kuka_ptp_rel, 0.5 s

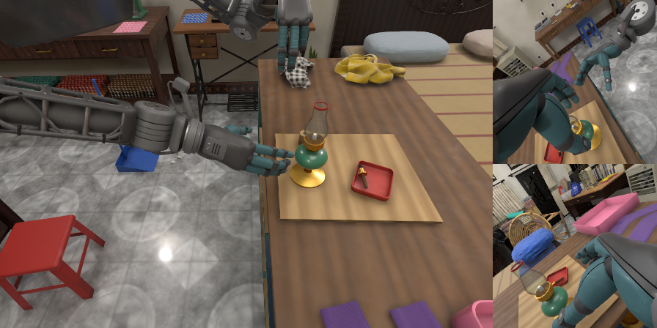R joints 86 18 -118 90 164 26 7, 584 136 185, 5 89 -45, 100 -5 0, 96, tips 15 -12 123, 22 106 124, 4 106 125, -12 107 122. L joints 30 41 -6 115 66 -96 -11, 506 267 298, -1 -2 -100, -73 69 -1, 60, tips 15 -9 124, 24 -84 125, 6 -84 126, -10 -40 66. Torso joints 373. Base. Camera 870 -175 541, -53 47 -70, 68 73 -2

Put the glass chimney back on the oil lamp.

END
